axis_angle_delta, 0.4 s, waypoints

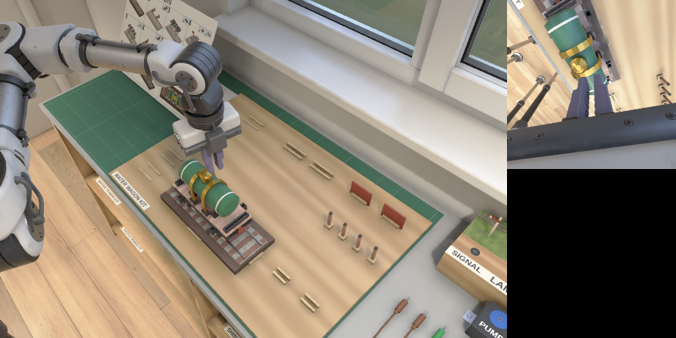R 595 -52 211, 0 -1 -100, 93 -37 0, 9. Base. Camera 236 -476 817, 49 44 -75, 62 -78 -5

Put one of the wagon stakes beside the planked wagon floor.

position: 4.2 -10.1 -3.1; rotation: 0.01 -0.02 -1.00 26.1; gripper: 2.0
